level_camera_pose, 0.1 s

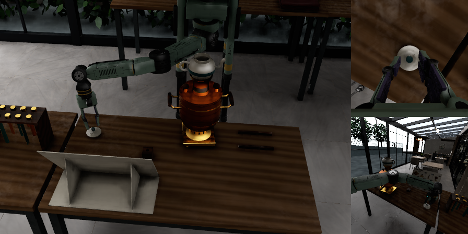R -399 1180 1372, 12 95 -28, -91 0 -41, 40. Base. Camera 1243, 0 64 77, 100 0 0
R400795593512595472409500459040 B500500500

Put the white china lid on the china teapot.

R400798593512595472409500459040
